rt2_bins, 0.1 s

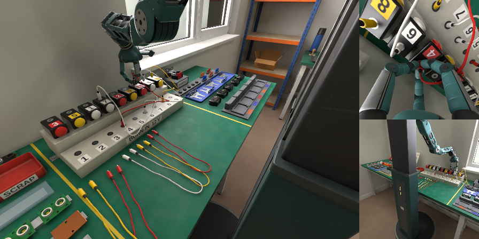R 552 -159 144, 0 0 -100, -28 96 0, 6, tips 0 -9 149, 11 6 151, -10 6 151. Base. Camera -50 304 442, 48 -66 -58, -80 -60 2

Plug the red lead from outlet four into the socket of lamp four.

0 128 128 128 128 128 128 243 128 126 130 130 129 131 126 129 131 128 128 128
